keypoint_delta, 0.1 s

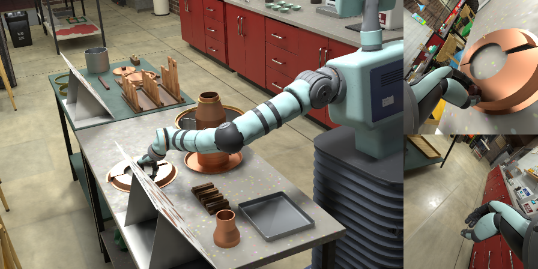R 622 849 2133, 0 100 0, -26 0 97, 14, tips 12 26 104, 18 53 106, 4 53 105. L -256 899 1526, 0 100 0, 92 0 -40, 18, tips 13 -25 104, 18 -57 105, 4 -53 105. Base. Camera 1687, -3 44 90, 100 7 0

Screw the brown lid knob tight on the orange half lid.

R500500500501500496498500504t500501500i500500500m500500500 L500501500483499501515499499t501489497i500510497m500503499 B500500500
